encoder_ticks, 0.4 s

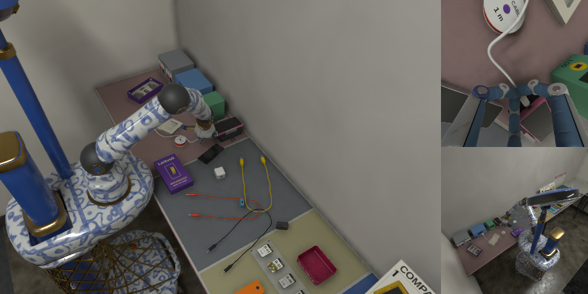R joints 20 50 35 108 -19 18 -10, 541 150 31, 16 36 -92, 84 44 32, 0, tips 0 0 133, 11 7 133, -9 5 132. Torso joints 551. Base. Camera 18 -869 1180, 35 59 -73, 86 -51 0
2276,2616,2451,3278,1834,2247,1929,0,0,0,133,11,7,133,-9,5,132,551,0,0,2048

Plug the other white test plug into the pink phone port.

2280,2619,2458,3267,1830,2261,1917,6,0,14,120,-8,-5,115,9,-5,116,551,0,0,2048
